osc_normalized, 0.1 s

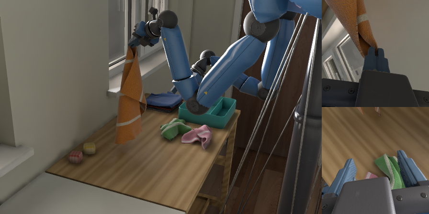R 480 -111 238, 37 60 -71, 85 -52 0, 79. L 592 150 517, 80 -28 -53, 58 61 55, 4. Base. Camera -154 1469 875, 39 -84 -39, -90 -43 4

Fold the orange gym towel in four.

[0.000, 0.000, 0.000, 0.000, 0.000, 0.000, -0.69, 0.000, 0.000, 0.000, 0.000, 0.000, 0.000, 0.98, 0.000, 0.000, 0.000]
